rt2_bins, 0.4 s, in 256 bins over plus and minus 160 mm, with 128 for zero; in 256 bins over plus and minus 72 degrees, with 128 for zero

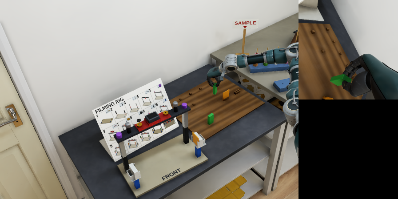R 236 -722 895, -14 -14 -98, 75 -66 -1, 10, tips 15 33 124, 24 58 126, 7 59 125, -10 43 56, -22 42 51. Base. Camera 713 740 2085, -4 -77 -64, -98 15 -11

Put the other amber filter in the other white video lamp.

0 133 129 105 128 128 117 255 128 128 128 128 128 128 128 128 128 128 128 128 128 128 128 128 128 128
